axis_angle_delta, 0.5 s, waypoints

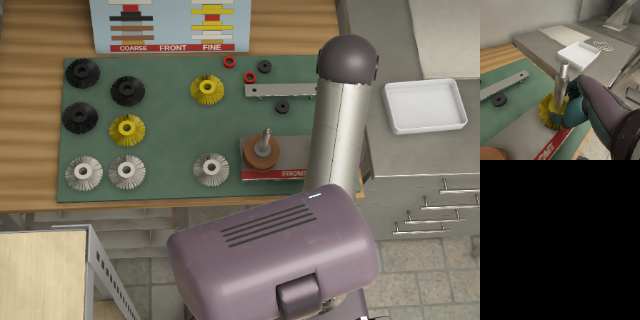R 414 -168 87, 46 19 -87, 39 -92 0, 22, tips 16 21 124, 15 72 126, 7 45 63, -10 43 56, -22 42 52. Base. Camera -134 249 1411, 37 -13 -92, -15 -99 8

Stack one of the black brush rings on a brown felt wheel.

position: 0.0 0.0 0.1; rotation: -0.02 0.56 0.83 0.7; gripper: 3.4; thumb: -0.1 -0.8 0.0; index: 0.0 0.8 0.0; middle: 0.0 0.0 0.7; ring: 0.0 -0.2 0.6; little: 0.1 -0.2 0.4
base: 0.0 0.0 0.0
